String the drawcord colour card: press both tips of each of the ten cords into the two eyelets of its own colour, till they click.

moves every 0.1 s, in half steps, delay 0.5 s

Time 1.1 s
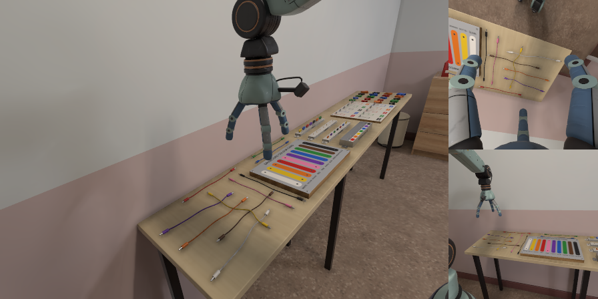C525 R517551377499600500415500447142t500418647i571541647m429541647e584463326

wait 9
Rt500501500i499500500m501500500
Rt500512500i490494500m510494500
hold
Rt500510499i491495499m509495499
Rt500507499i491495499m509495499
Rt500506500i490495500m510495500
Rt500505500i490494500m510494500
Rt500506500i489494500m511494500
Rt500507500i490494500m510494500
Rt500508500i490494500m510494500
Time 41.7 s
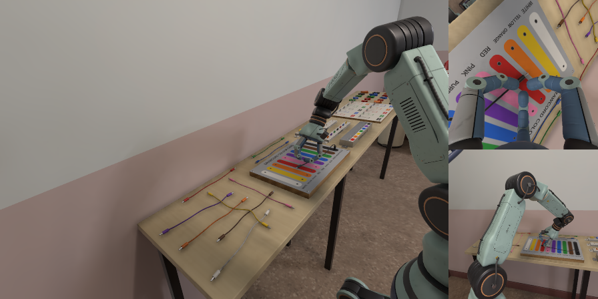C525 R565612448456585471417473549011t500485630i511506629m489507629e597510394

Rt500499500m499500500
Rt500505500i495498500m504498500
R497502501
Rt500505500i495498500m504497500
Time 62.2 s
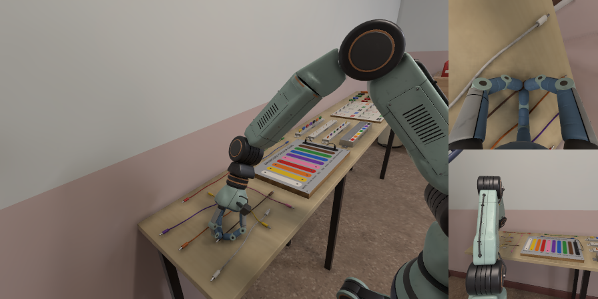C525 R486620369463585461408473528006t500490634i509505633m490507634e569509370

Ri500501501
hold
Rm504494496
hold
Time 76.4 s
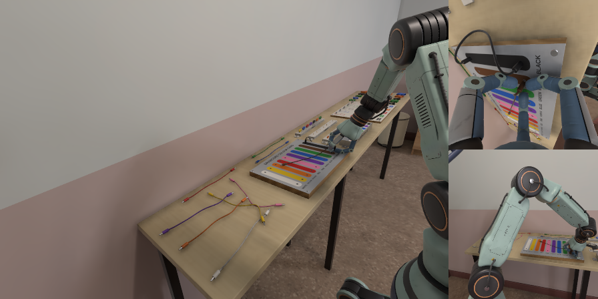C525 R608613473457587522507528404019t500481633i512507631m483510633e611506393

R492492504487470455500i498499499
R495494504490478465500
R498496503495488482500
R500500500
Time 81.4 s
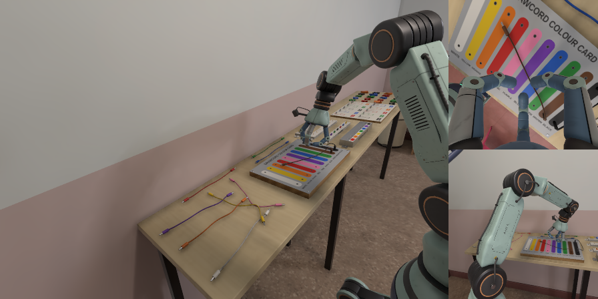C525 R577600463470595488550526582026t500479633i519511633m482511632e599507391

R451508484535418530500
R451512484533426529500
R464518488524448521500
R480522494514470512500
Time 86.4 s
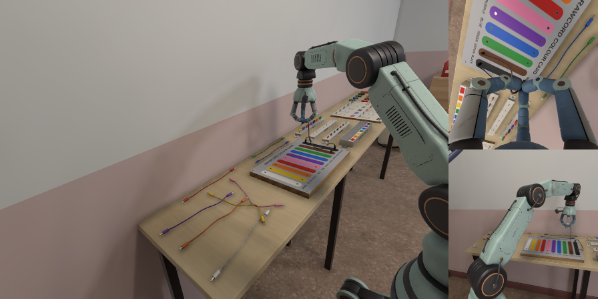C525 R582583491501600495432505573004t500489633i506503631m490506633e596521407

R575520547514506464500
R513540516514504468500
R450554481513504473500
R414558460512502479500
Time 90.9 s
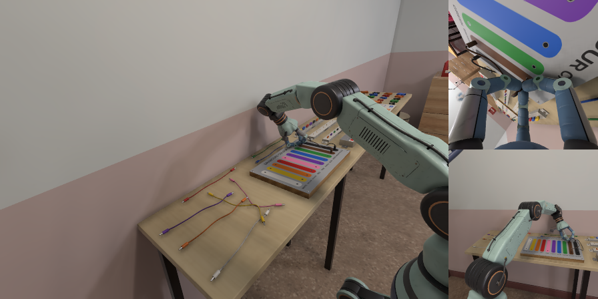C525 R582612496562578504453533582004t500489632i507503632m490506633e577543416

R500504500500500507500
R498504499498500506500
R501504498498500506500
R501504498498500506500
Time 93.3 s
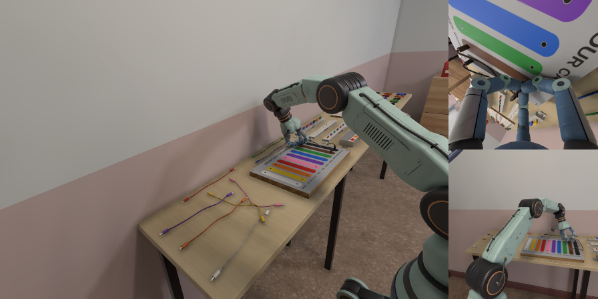C525 R582613496550587503449527582004t500488633i505502630m489507633e581539415

R502500501507530519500i505503503m501500500
R505500503511550527500i505503503
R508498503512556532500i502502501
R507496500514558533500i499500500
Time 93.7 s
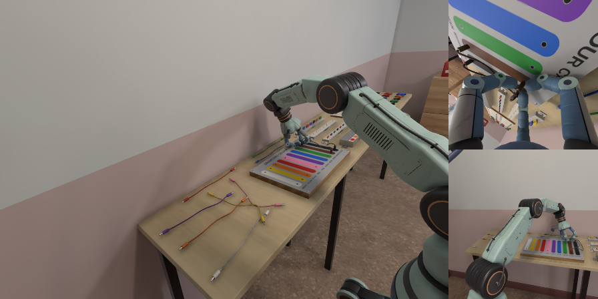C525 R582613496550587503449527582019t500481633i512507631m483510633e581539415

R506494499514556533500i498499499
R506494499514556533500
R507496500513558535500
R507496500510548528500
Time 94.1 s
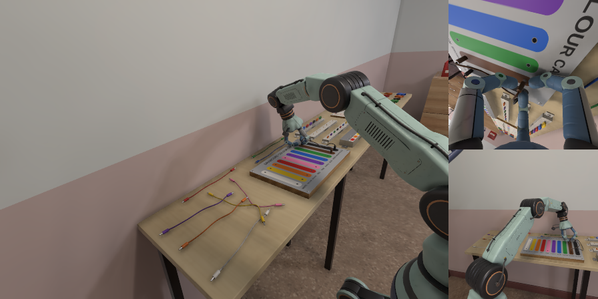C525 R582613496537593497469516594022t500481633i518510634m484509633e586538417

R504496501506526516500
hold
R500500500
hold
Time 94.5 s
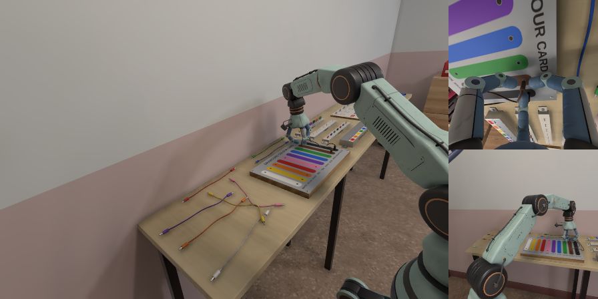C525 R582612496514599496504503600021t500481633i516509633m484509633e591532415

hold
R497500501t500504500i497498500m503498500
Rt500505500i495497500m504497500
Rt500505500m505497500
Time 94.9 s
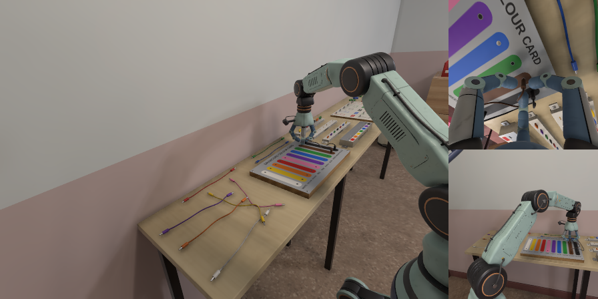C525 R583612496500600500526500597021t500481633i516509633m484509633e595528413

R500498500t500504500i495497500m505497500
Rt500504500i495497500m505497500
R500500500t500505500i495497500m505497500
R500504500t500502500i499500499m501500499
R500508500t500507495i489494492m511494492
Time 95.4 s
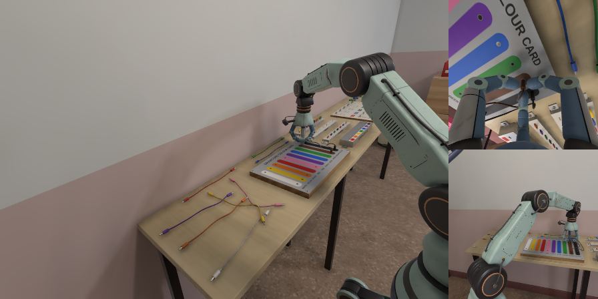C525 R582612496500600500526500597014t500485633i513507633m487508633e595528413

R500510500t500515489i480489482m520489482
R500510500t500519484i475485474m525485474
R500514500
R500516500i476486475
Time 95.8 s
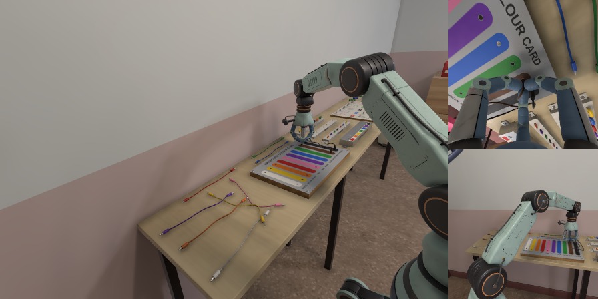C525 R582611496500600500526500597005t500489633i509505634m491505634e595528413

R500516500
R500518500
R500520500
R500516500
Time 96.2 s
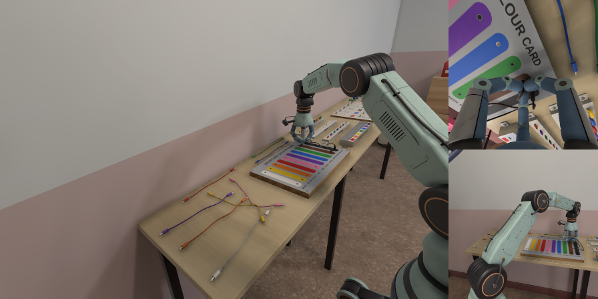C525 R582612496500600500526500597003t500491632i508505632m491505633e595528413

hold
hold
R500510500t500516487i478487478m522487478
R500504500t500506494i489493489m511493489
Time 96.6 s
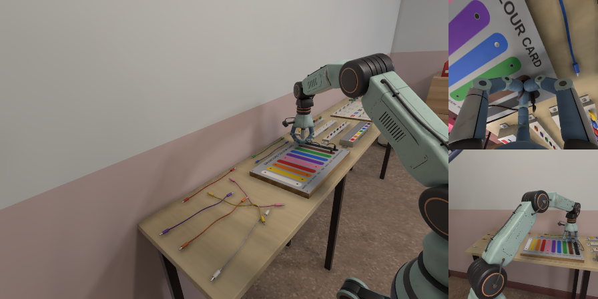C525 R582614496500600500526500597003t500491632i508505632m491505632e595528413

R500500500t500493500i504502498m496502498
R500498500t500489501i510505500m491505500
R500492500t500488502i511506501m489506501
R500486500t500493501i508505502m492505502
R500478500t500498500i503502501m497502501
R496468499500498500500t500501500
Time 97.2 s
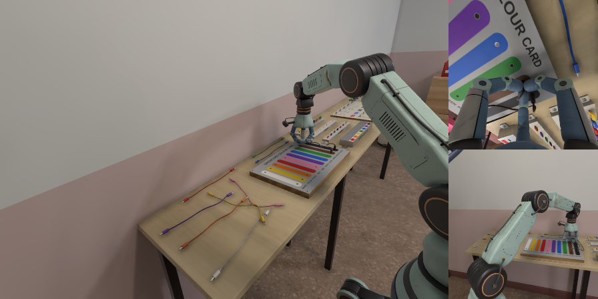C525 R582614497500600500526500597004t500490631i508505632m491505632e595528413

R481454497502492501500
R459446492503482502500
R429460484507466504500
R401480480511452509500
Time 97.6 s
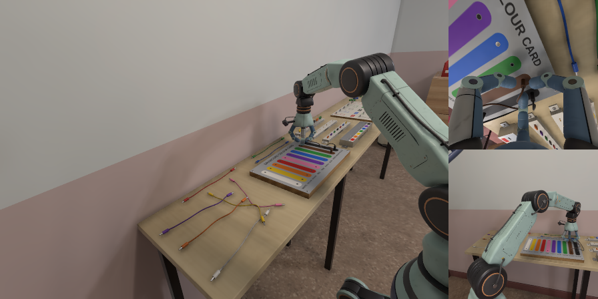C525 R582612496500600500526500597026t500478633i518510632m482510632e595528413

R388494477515442510500
R387498475518436509500
R388500474519434508500
R391502476520438506500
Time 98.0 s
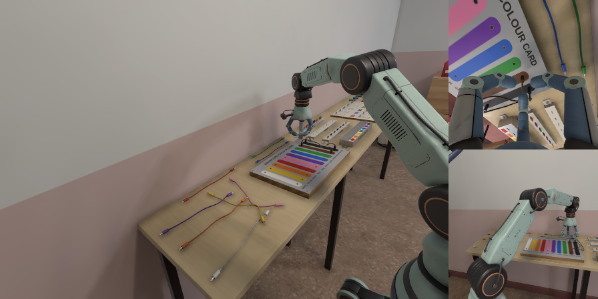C525 R578603496499600501519499598026t500479633i519511632m481511633e594525410

R401502480518446505500
R414508481517456504500
R435522486513466502500
R456532490509476501500
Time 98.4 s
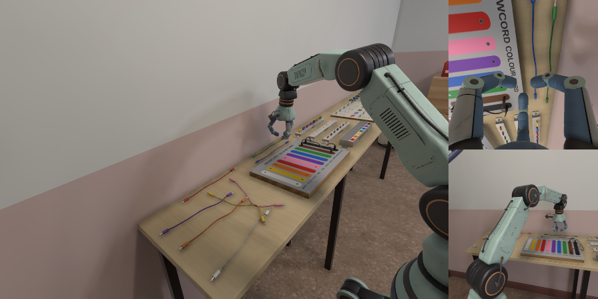C525 R554600491491599510477488597026t500479633i519511632m481511633e587521404

R477532495506486502500
R489526498
R497514498502498501500
hold
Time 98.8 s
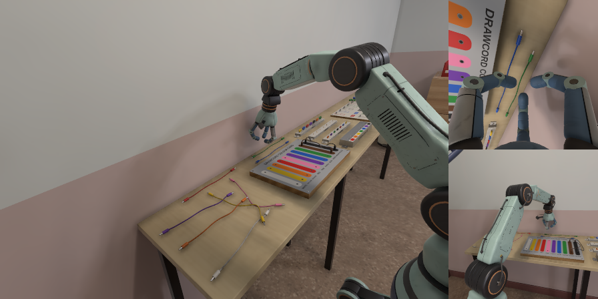C525 R532601487482597518441475577026t500479633i519511632m481511633e581520399

hold
hold
Ri491495503m509495503
hold
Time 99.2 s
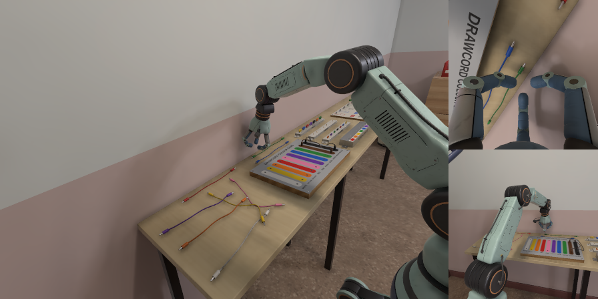C525 R526607485479596521433471568026t500479633i519511632m481511633e578521399

Ri491495502m509495502
Ri496497504m504498504
Ri499499505m500500505
Ri502501505m498501505
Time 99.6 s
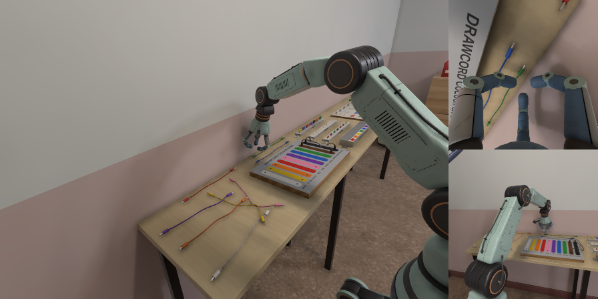C525 R526608485479596521432471567024t500479633i517510634m483510634e578521399

Ri504503506m496502506
Ri505503506m495503506
Ri505503505
hold
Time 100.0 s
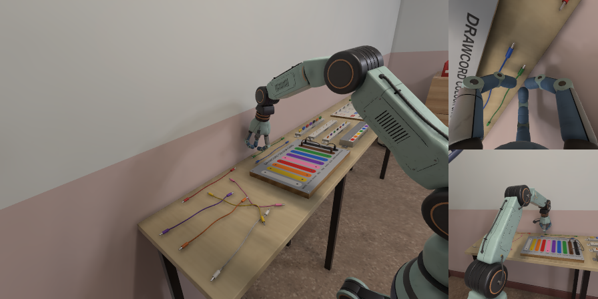C525 R526608485479596521432470567013t500479633i510506638m490506638e578521399

hold
R498514506497500498500m499500500
R494530513495500497500
R491542513494500494500
R493544510496500495500
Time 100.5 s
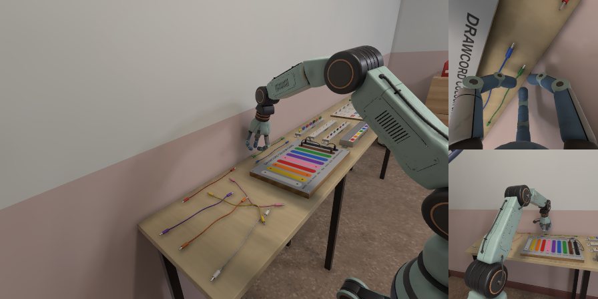C525 R526608485479596521432470567021t500480633i515509646m484509646e578521399

R496536507
R498522503
R500512500
R500504500498500499500
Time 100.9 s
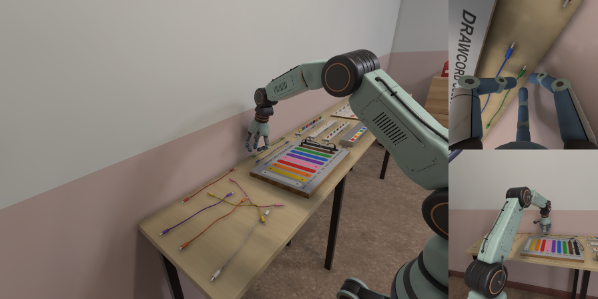C525 R525611487480596519432473568023t500480633i516510647m484509647e577524402

Ri501500500m501500500
hold
R503504499i501499500
R507502493m501500501
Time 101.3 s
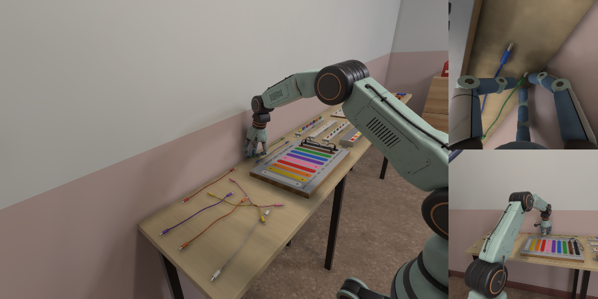C525 R524618488483597517431476569023t500480633i516510647m483509647e575530405

R513502487500500500500
R515502484
R515502484i499500500m499497500
Rm497495500
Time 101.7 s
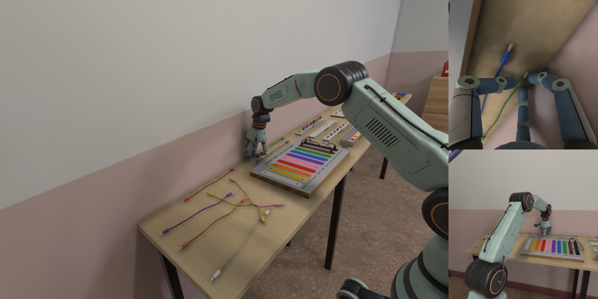C525 R524618488483597517431476569023t500480633i517510647m483509646e575530405

R504500498m496494499
R501498498m496494499
R500498500m496496499
R500498500m499501500
